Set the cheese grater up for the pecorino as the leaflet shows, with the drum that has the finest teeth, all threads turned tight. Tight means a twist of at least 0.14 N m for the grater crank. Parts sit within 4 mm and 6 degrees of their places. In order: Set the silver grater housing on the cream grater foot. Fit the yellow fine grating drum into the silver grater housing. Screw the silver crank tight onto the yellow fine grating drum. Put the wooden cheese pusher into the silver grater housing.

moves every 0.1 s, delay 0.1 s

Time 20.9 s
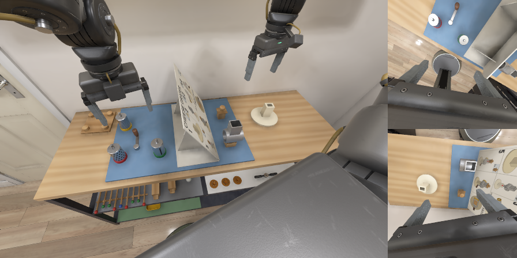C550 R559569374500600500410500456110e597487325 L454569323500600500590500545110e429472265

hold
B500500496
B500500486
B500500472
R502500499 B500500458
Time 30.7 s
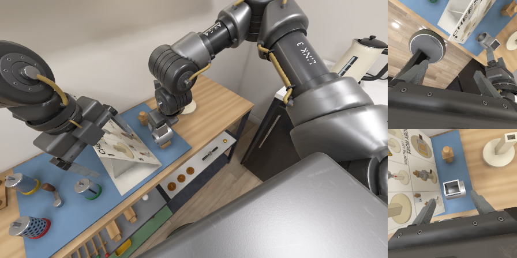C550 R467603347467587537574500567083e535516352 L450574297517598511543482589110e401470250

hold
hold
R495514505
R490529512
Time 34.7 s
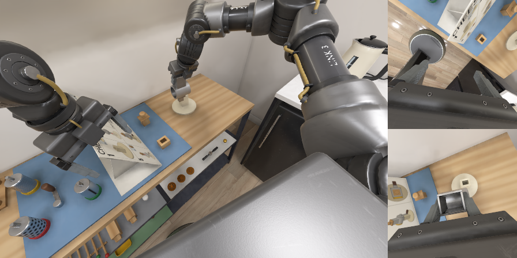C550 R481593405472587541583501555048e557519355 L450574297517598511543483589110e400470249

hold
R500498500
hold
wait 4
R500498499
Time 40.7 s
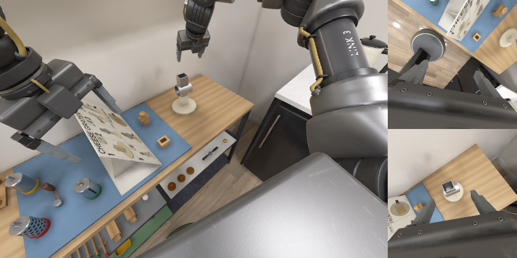C550 R493571413482586547593500536085e559508351 L450556297517598511543482589110e399466240

hold
hold
R500499499
L500500500
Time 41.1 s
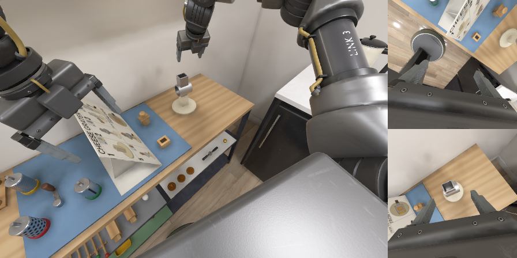C550 R493572413482587547593500536085e559508351 L450556297517598511543482589110e399466240

R500500500
hold
hold
B500500502
B500500507
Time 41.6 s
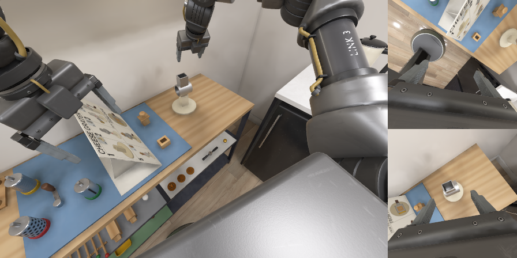C550 R493572413482587547593500536085e559508351 L450556297517598511543482589110e399466240

B500500516
B500500526
R498499499 L498500499 B500500536
R497499499 B500500543
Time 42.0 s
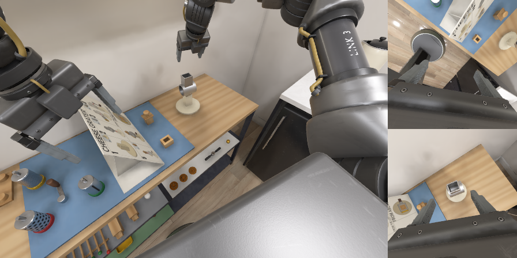C550 R493572413482587547593500536085e558508351 L450556297517598511543483589110e398466239

B500500550
B500500557
R499500500 B500500563
B500500569
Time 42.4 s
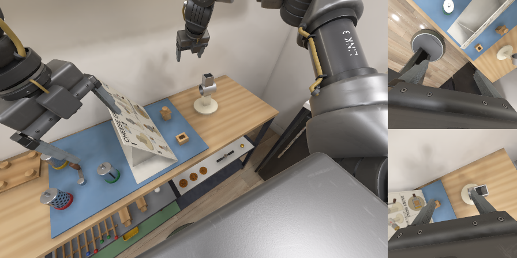C550 R493572413482587547593500536085e558508351 L450556297517598511543482589110e399466239

R498500499 L499500499 B500500574
B500500578
B500500581
R500499499 L500499499 B500500583
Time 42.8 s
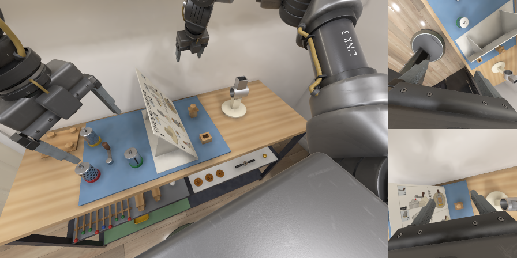C550 R493572413482587547593500536085e558508351 L450556297517598511543482589110e399466239

B500500584
B500500585
L500500499 B500500585
B500500583
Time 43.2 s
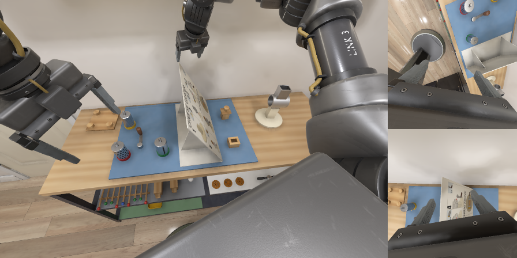C550 R493572413482587547593500536085e558508351 L449556297517598511543482589110e398466239

B500500580
B500500577
B500500572
B500500568
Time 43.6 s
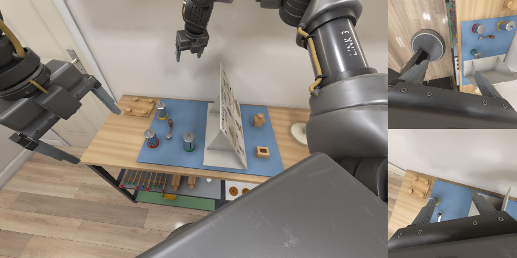C550 R493572413482587547593500536085e558508351 L450556297518598511543482589110e399466239

B500500562
B500500555
R501500500 B500500547
R502500500 B500500540
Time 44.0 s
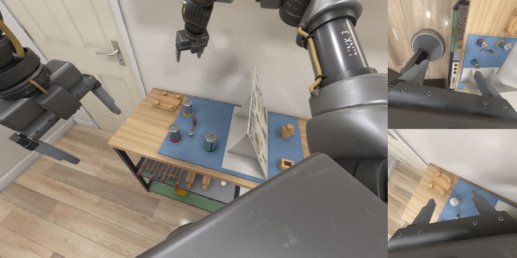C550 R493572413482587547593500536085e558508351 L450556297518598511543482589110e399466239

B500500531
R502500500 B500500522
L501500501 B500500514
R502499500 L502500501
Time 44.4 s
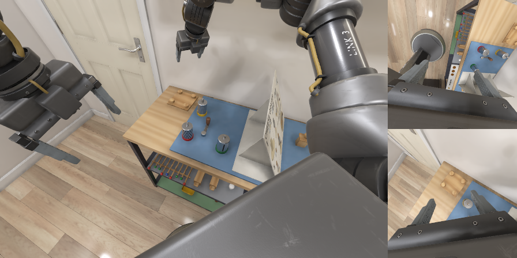C550 R493572413482587547593500536085e558508351 L449556297517598511543482589110e399466239

hold
R502500500
hold
hold
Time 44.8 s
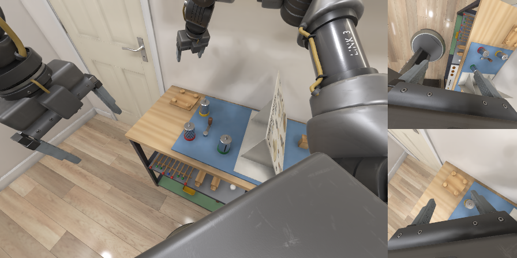C550 R493571413482587547593500536085e559508351 L450556297517598511543482589110e399466240

hold
R507518494500506500500
R515537489500511500500
R520550486500514500500
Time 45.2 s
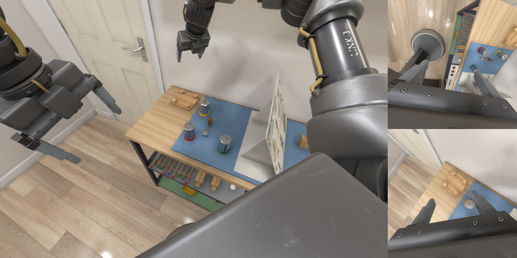C550 R494573412483587547594500534085e559509352 L450556297517598511543482589110e399466240

R521550487500515500500
R520550486500515500500
R520549485500515500500
R519548485500514500500e499522506
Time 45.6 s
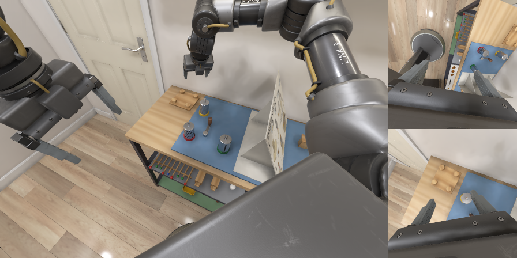C550 R502593407493586550599500515085e562518355 L450556297517598511543482589110e399466240

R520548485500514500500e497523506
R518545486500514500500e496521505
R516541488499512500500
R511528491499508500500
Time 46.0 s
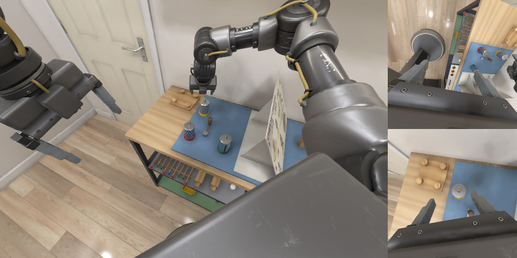C550 R509611401502586550600500495085e562527357 L450556297517598511543482589110e399466240

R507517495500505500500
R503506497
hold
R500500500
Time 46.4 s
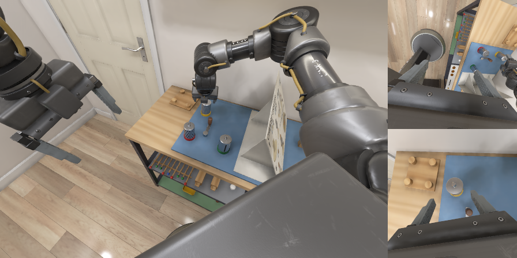C550 R513620399506587550599500487085e562532358 L450556297517598511543482589110e399466240

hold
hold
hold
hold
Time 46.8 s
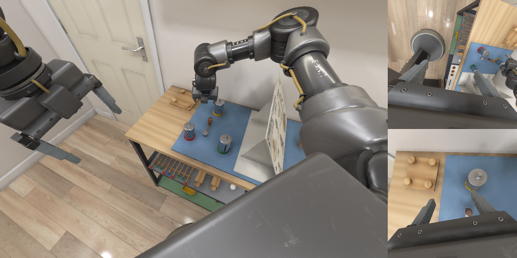C550 R513620399506587550599500487085e562532358 L450556297517598511543482589110e399466240

hold
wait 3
R523501501
R546501501
R562501501500501500500
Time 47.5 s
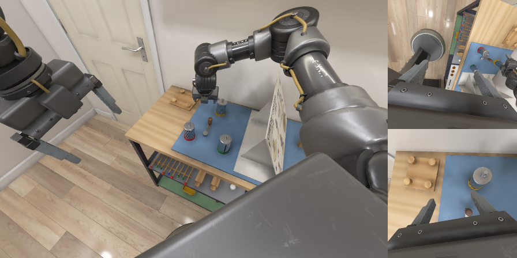C550 R515620399506587550599500488085e564532358 L450556297517598511543482589110e399466240

R559502501
R540508505
R517514508
R502516510e497506502
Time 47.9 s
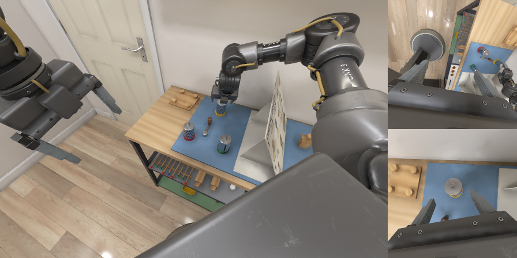C550 R536621400506587550599500487085e584534354 L450556297517598511543482589110e398466240

R499514509e496506502
R500510506e496504502
R501506503e498503501
R501502501e498501501
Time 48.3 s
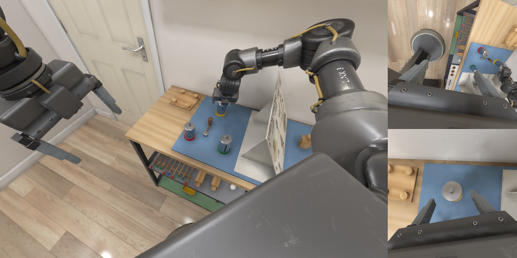C550 R537627403507587549599500487085e584537354 L450556297517598511543482589110e399466240

Re500501500
hold
hold
hold
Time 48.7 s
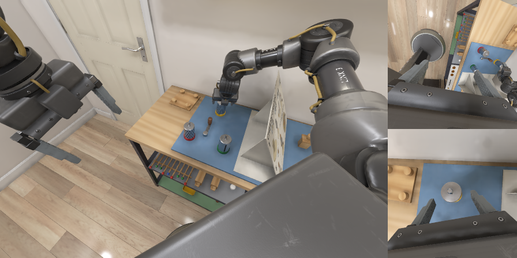C550 R537627404507587550599500487085e584537354 L450556297517598511543482589110e399466240

hold
R501511506
R501522512
R502526514
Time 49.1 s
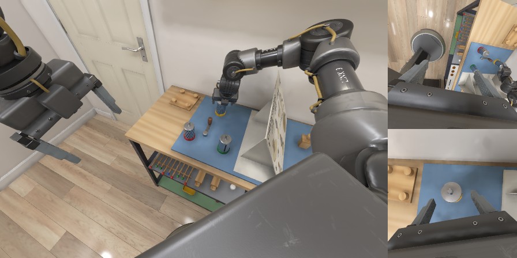C550 R537628404507587550599500487085e583537355 L450556297517598511543482589110e399466240

R501520512500500500460
R501511507500500500460
R500504502500500500460
R500499500500500500460
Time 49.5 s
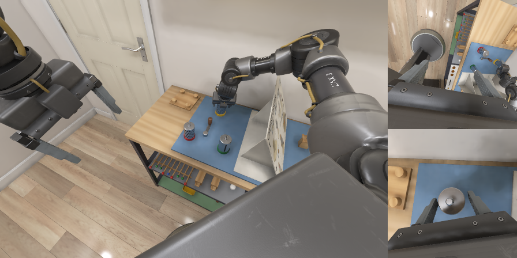C550 R538637409507587549599500486065e581543355 L450556297517598511543482589110e399466239

R500499499500500500460
R500499500500500500490
R500500500500500500490
R500499500500500500490
